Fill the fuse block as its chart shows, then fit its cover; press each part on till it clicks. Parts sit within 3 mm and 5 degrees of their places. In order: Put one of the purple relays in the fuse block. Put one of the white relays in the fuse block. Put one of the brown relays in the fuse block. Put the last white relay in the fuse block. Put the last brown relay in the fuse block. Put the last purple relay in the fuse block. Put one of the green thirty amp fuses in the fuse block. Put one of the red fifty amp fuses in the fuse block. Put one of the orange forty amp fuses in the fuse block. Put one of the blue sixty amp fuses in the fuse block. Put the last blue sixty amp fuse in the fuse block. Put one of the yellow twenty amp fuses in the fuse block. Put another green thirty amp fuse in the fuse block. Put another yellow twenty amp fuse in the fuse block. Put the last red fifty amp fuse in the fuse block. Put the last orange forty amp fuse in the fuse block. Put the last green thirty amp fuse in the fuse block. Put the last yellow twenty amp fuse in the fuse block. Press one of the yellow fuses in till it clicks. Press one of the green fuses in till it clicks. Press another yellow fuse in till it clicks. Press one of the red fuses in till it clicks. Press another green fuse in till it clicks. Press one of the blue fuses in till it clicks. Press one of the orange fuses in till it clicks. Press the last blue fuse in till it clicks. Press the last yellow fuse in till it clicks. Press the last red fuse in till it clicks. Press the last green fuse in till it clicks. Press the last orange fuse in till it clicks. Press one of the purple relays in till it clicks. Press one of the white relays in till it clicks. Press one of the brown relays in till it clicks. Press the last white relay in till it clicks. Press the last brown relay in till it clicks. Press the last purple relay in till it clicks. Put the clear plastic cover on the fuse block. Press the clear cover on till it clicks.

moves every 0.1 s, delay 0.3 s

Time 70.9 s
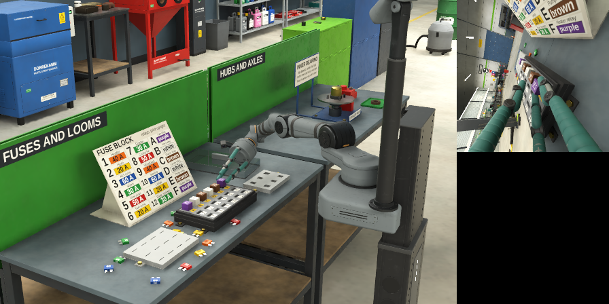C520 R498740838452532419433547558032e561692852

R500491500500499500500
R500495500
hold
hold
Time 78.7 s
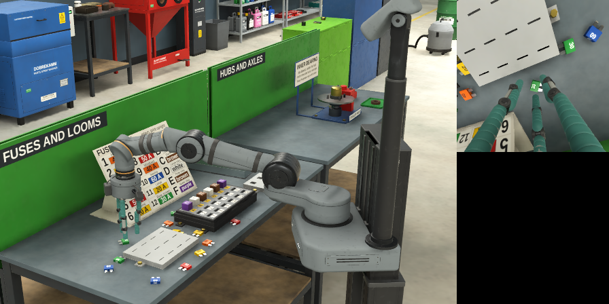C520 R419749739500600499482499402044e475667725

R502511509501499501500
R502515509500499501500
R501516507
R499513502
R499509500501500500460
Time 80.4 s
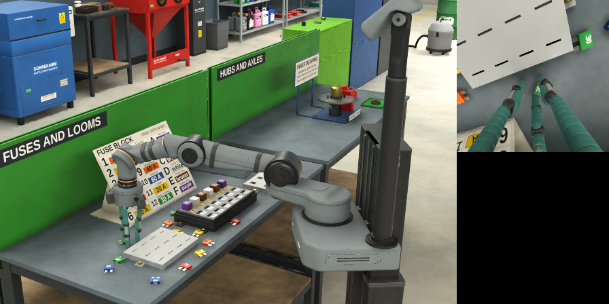C520 R419757742499600500483500401034e476673727

R519459512489524516500
R524467515483529518500
R527476518478532518500
R529483520475533517500
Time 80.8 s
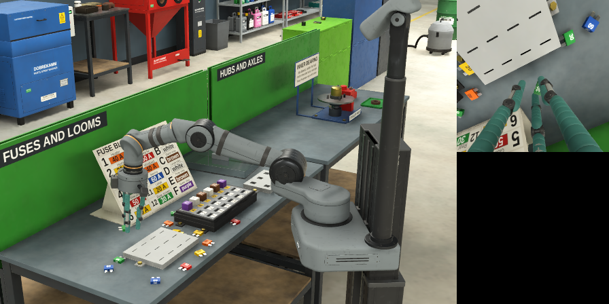C520 R421743744489599497471494404034e486657732

R530489522472533514500
R530493524470533512500
R530495525468533509500e544499526
R530498524467533507500e531495525
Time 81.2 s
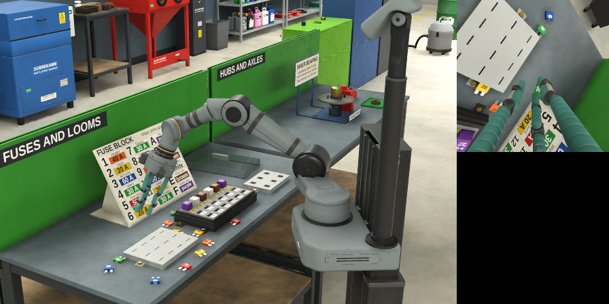C520 R432732751459589482439458433034e514644745

R529499525466533506500e525495525
R528499526466533505500e519495524
R528497527465533504500e513496525
R527498526465533503500e509496523
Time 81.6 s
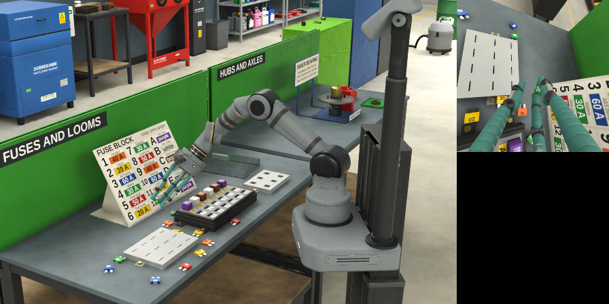C520 R445730761435570472428431494034e533642756

R527498526466533504500e510500521
R528498526467533505500e511504519
R529498527467533507500e512509518
R529499527468532509500e510510518
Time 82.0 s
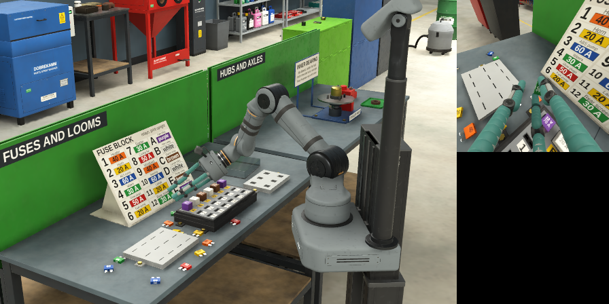C520 R457728772417551478447442562034e540640767

R528499527470531511500
R528499527472530514500
R530500527474530517500
R532502528475529520500
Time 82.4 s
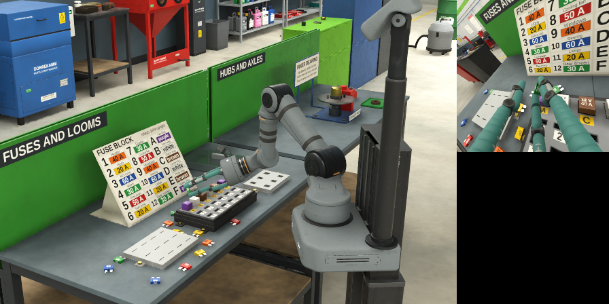C520 R470727784407536501493481598034e545643775

R535506531479525522500
R538510533483521523500
R533516528488514518500e515550517
R521521517494507510500e512541515
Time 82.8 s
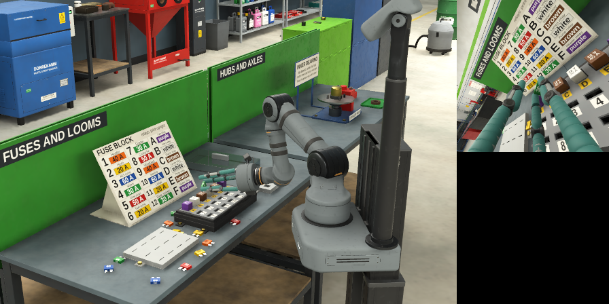C520 R483727796407520532536525590034e546655781

R508517507498503503500e504525508
R502507502500501501500
hold
hold
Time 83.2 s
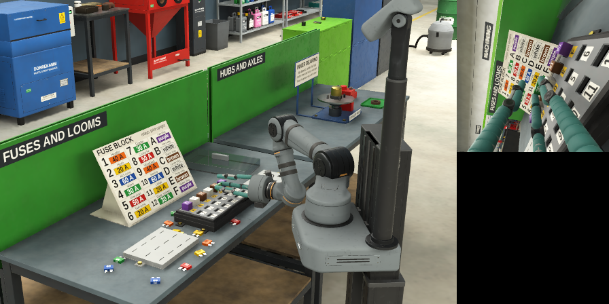C520 R497734808413505550545551574034e551675787

hold
hold
hold
hold
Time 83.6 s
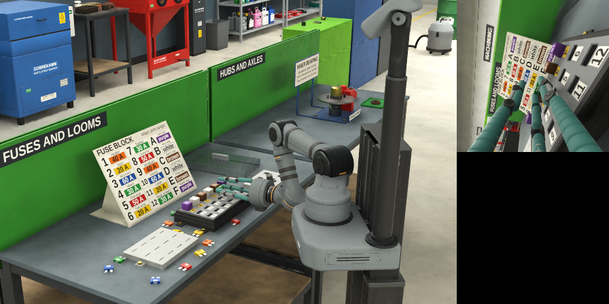C520 R497736808414504550545551573034e552678788

R499499500
hold
hold
hold
R501501498500501500500
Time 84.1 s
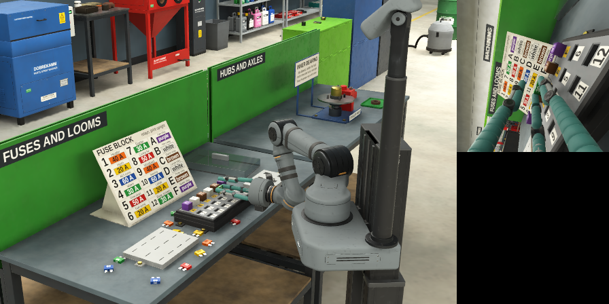C520 R497736808414504550545551573034e551677788

R501503496
R501505497500501500500
R500507499
R500509500
R500510500
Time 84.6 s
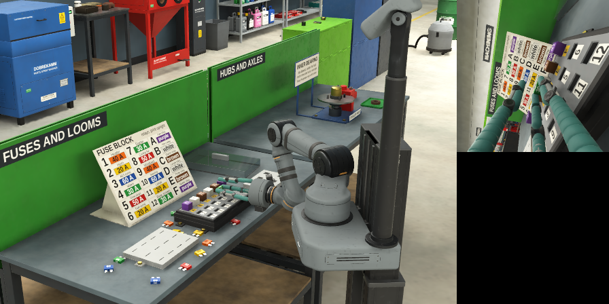C520 R497736807414505551546551573034e550678787

R501511499
R501510499
R501506499
hold
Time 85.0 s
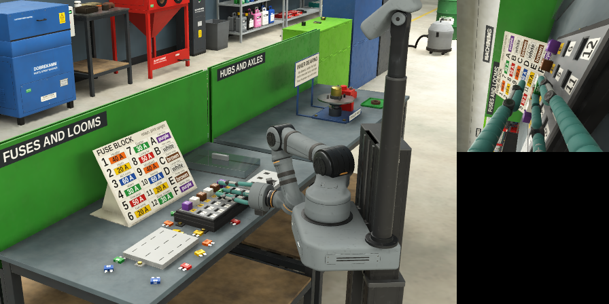C520 R497740807414504551546551573034e550682787

hold
R501502499499500499510
R501502499499500499506
hold
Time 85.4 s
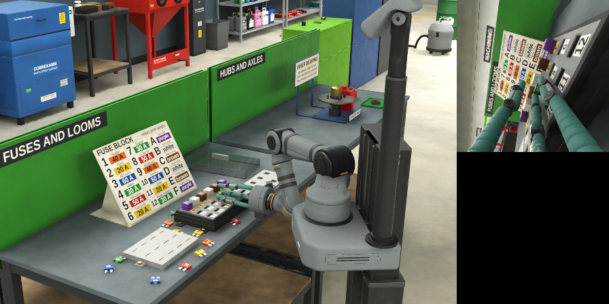C520 R497742807414504551546551573034e550685787

R500501500
R500496500
R500490500
R500485500
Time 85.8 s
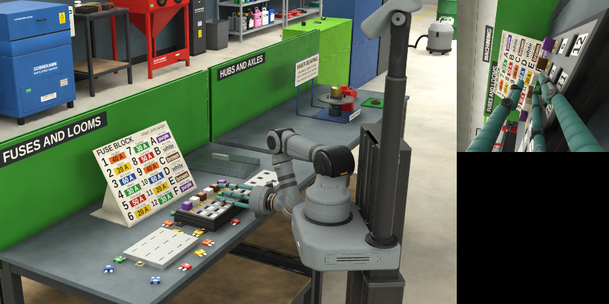C520 R498743807414505551546551572040e550685787

R499482500
R496484487504496495500
R490489462511490486500
R486493449518483480505
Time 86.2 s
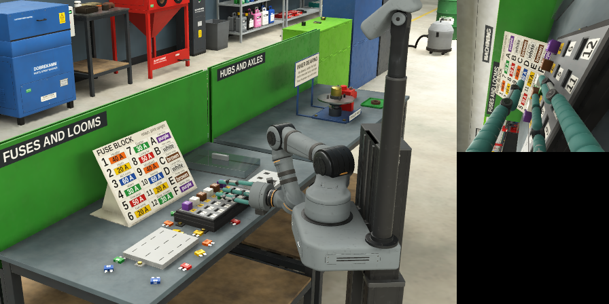C520 R498738807414505552547551572040e550681787

R486497451524477478500
R489500458527473478500
R492502462529471480500
R493502461530470483500
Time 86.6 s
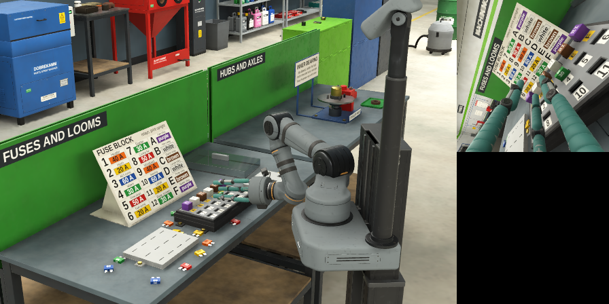C520 R493733791409516537541526588042e547670784

R494503462531469486500
R494503463533468489500
R494503464533467492500e499475481
R494503464534467494500
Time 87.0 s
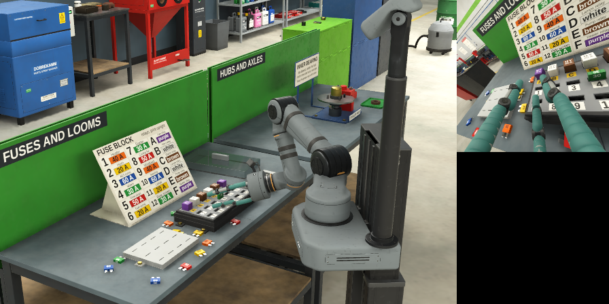C520 R490734774406532508501477597045e550656783

R495503465535467495500
R495503465535466496500
R495503467535467497500
R494503467535467498500
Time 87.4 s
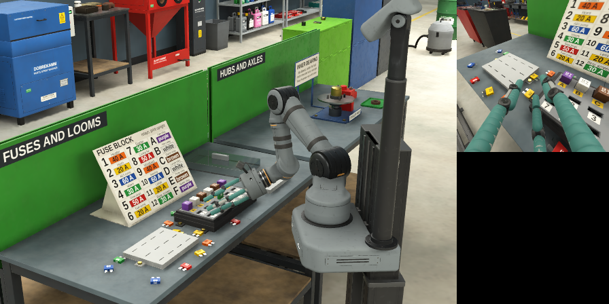C520 R487735758412545483455436562045e549645776

R494502467535467498500
R493501468534466497500e493474455
R494501468533466495500e499477451
R494500468533466494500e498479451
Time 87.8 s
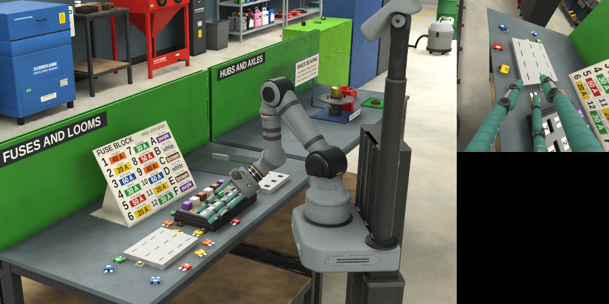C520 R485737743426561471438422494045e543634763

R493499469531466493500e497480455
R492500471527468492500e492486462
R493500477521473492500e485488471
R493500480518477492500e477489473
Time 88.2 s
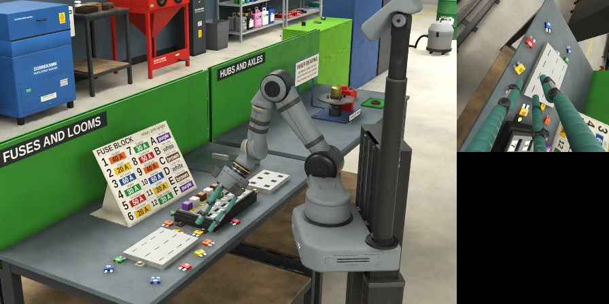C520 R482737729446580473454446429045e541624743

R492501482516479492500e473490473
R492501482512481492500
R494502483510483492500
R495503483509483491500
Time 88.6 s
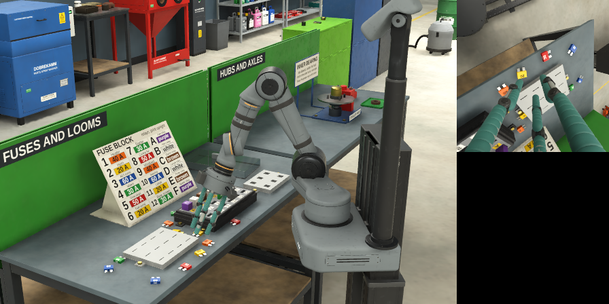C520 R479737719465592483484476404045e536618729

R495506479509482490500
R492515471510477486500
R491523467510475484500
R493527476507483489500
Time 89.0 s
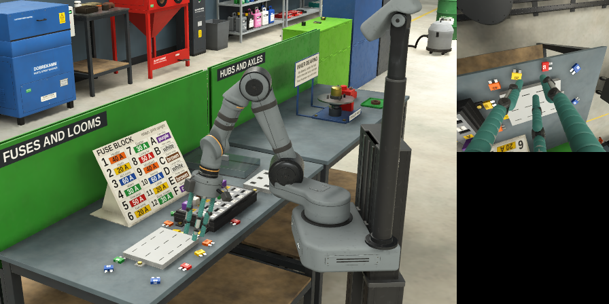C520 R476737712480597490509491401045e523615716

R498523488503492495500
R502512497
R501503500500499500500
hold
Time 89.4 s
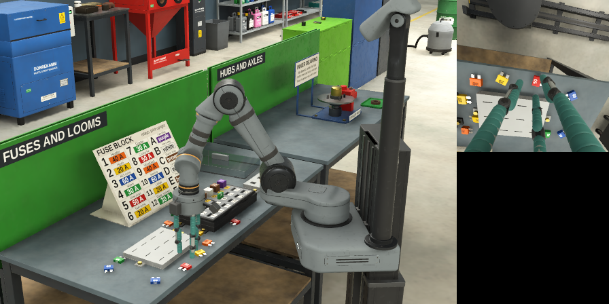C520 R472747700500600498537498407045e504621702

hold
R500505503500499500500
R499511506501498500500
R498516506
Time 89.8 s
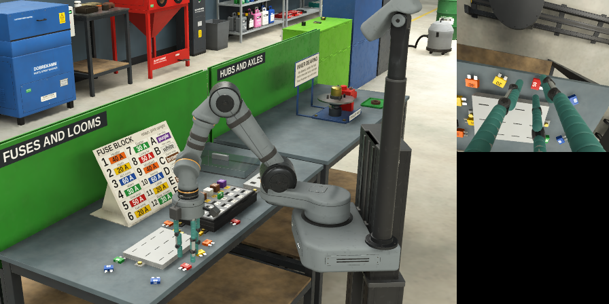C520 R473748700501600499538498408045e501623701

R498517503500499501500
R499514501
R501509501500500500460
R501505500501500500460
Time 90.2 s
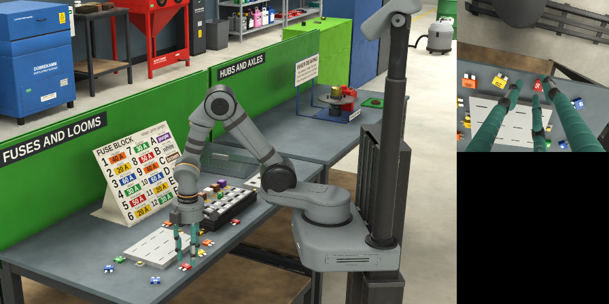C520 R472754702501600499540499408045e497625702

R500503500500500500460
R499502499500500500462
hold
hold
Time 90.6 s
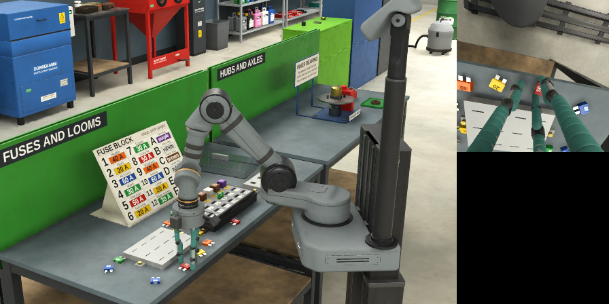C520 R472757702500600500540500409036e494628702

hold
hold
hold
R500489500499500501500
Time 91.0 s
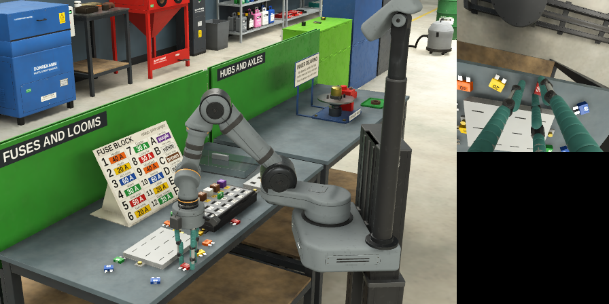C520 R472757702500600500540500408034e493628702

R500474501499502502500
R504458508495508507500
R507452515491515512500
R509462520487518513500e563481539
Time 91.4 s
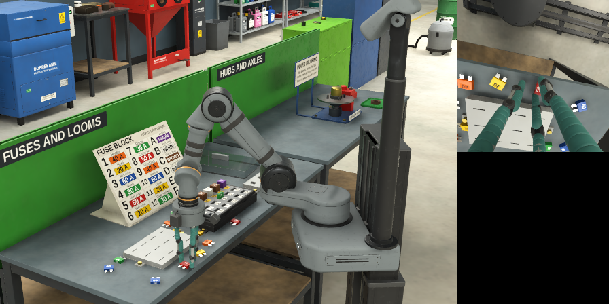C520 R472754702499600499540500408034e495627702

R509477521485518512500e552493544
R508484521484518511500e545499543
R509487523481519510500e541503544
R510490525478520509500
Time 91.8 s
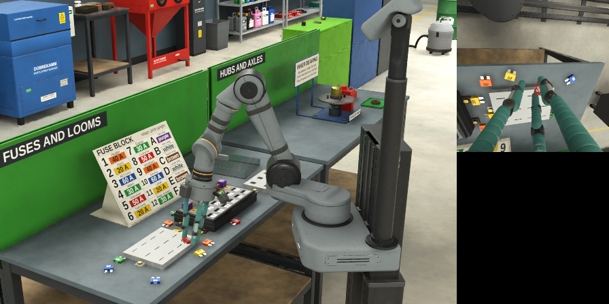C520 R475737708481597488520492402034e518616712

R509492528475522509500
R509494532471525507500e524518548
R510496535467527505500e517524554
R510498537465528502500
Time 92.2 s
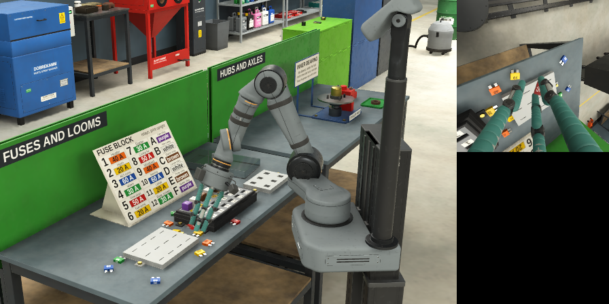C520 R479732718462587470494465406034e535617730

R509499538464528499500
R510500537463527495500
R510499536462527493500
R509497536462528491500e513527544
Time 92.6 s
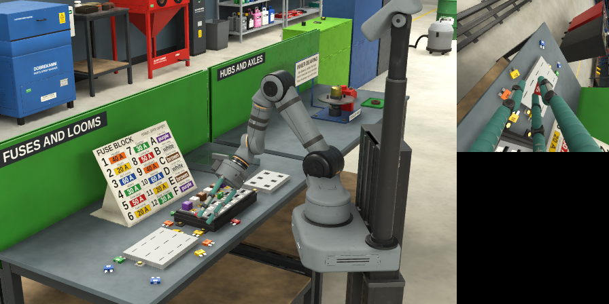C520 R483731733442565451465426443034e542626751

R509497537463528490500
R508497537463528490500
R509497538464529490500
R509496539464529490500
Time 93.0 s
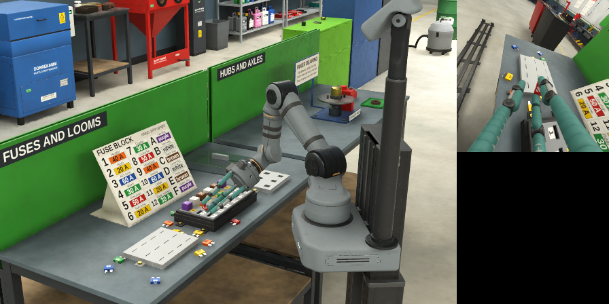C520 R487729749427543448444417510034e548639773

R507496539465530491500
R507497539466531493500
R508498538468531495500
R508498539470531498500
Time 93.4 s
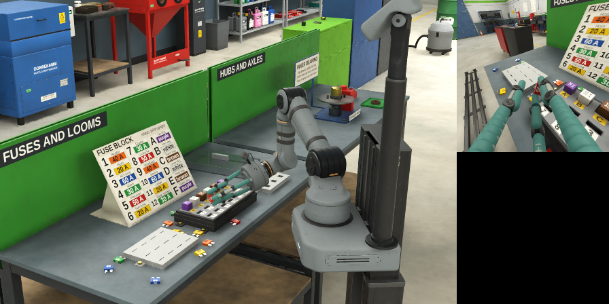C520 R491728766412530462452449571034e557647784

R508499540471532501500
R508499540473532505500
R509500540475532509500
R510501541478531513500
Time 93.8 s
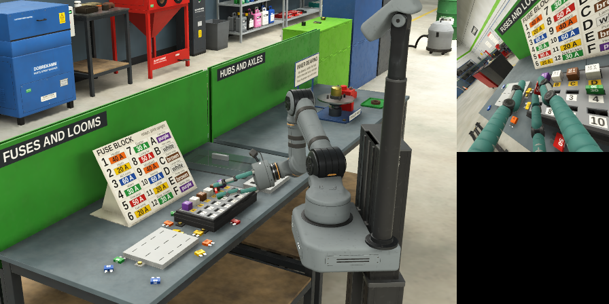C520 R494727783403524493491494599034e565650788

R512504544481529515500
R514510548484524516500
R513515546489518515500
R509519531495510509500
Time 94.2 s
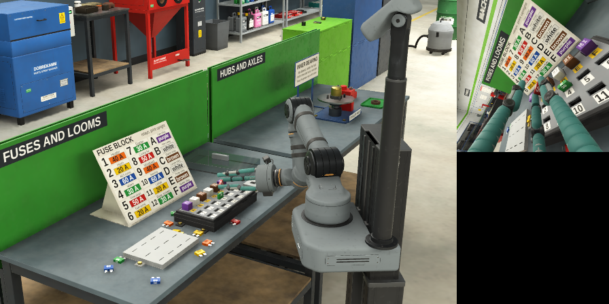C520 R498727800406514531534532588034e565658792

R504518515498504503500
R501510505
hold
R499500499
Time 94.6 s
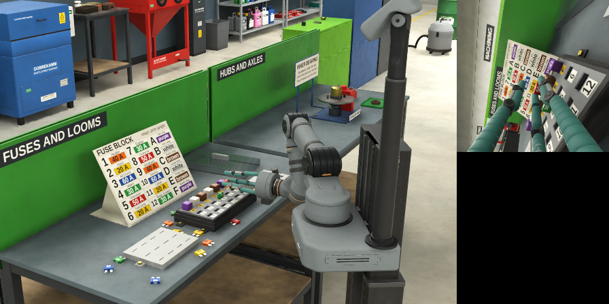C520 R503734817414504550545551573034e564674796

hold
R499502499
R500506499500501500500
R500509499
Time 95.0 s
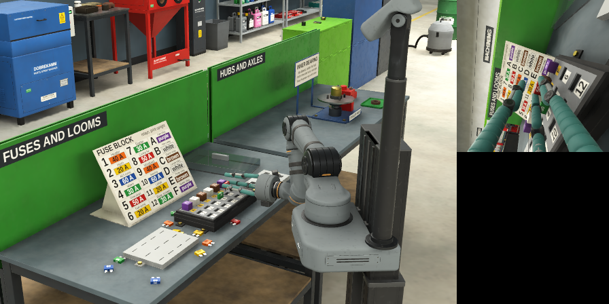C520 R503736817414504551546551573034e564676796

R499510499499501500500
R500510500
R501511500
R501509499
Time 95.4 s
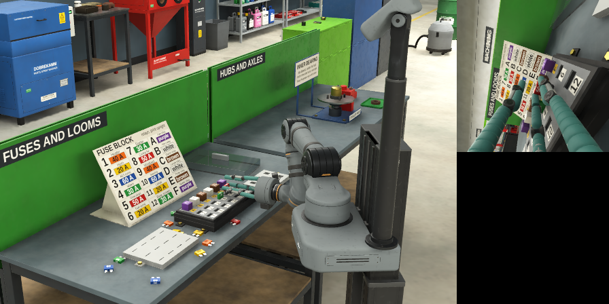C520 R503738817414504551546551572034e563679796

R501506499
R501504499
hold
hold
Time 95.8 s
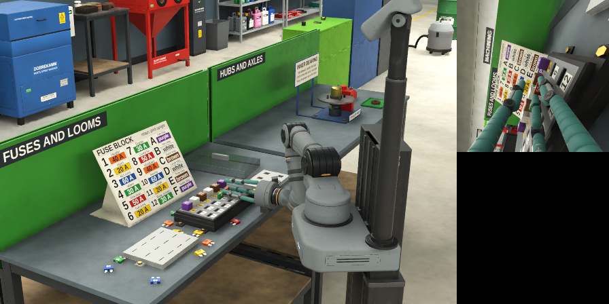C520 R503742817414504552546551572034e563683797

R501503499499500499510
R501503499499500499506
hold
hold
R500497500
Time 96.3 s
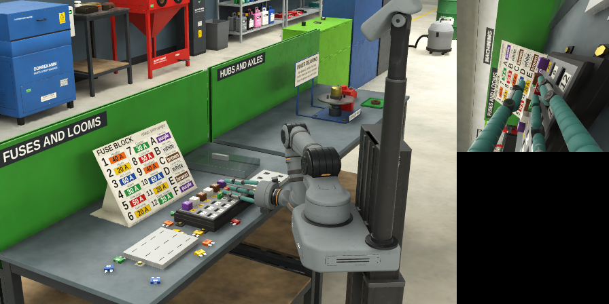C520 R503742817415504552546552572036e563684797

R500491500
R500485500
R500482500
R494482497504498495500
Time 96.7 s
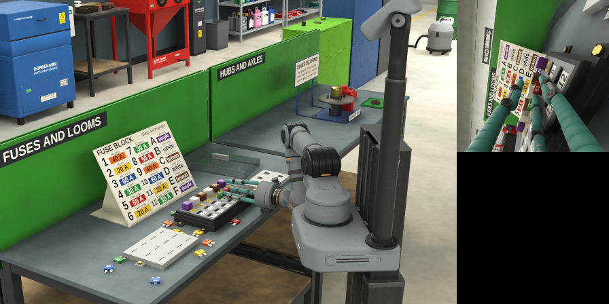C520 R503742817415505552546552572040e563683797

R481482488514493483500
R471485480522488474460
R470490478526484470500
R475495480527481470500
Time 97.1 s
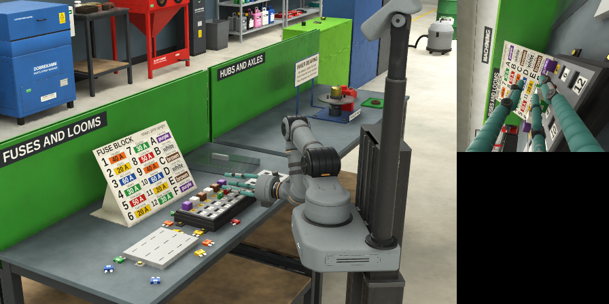C520 R503735816414506551547549573040e563674796

R478498482528479472500
R478500482528476473500
R478501482528474474500
R479502482529473476500
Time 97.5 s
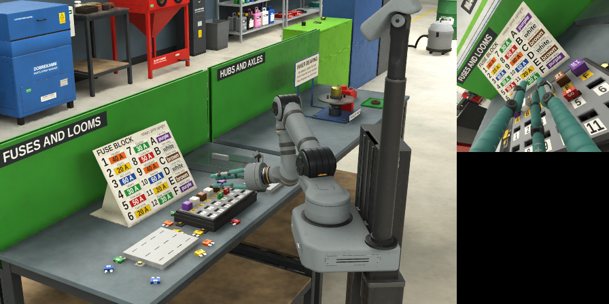C520 R491730808411527537539499592023e554652788

R480503482529471478500
R481503483528470479500
R482503484528468480500
R482502484528467481500
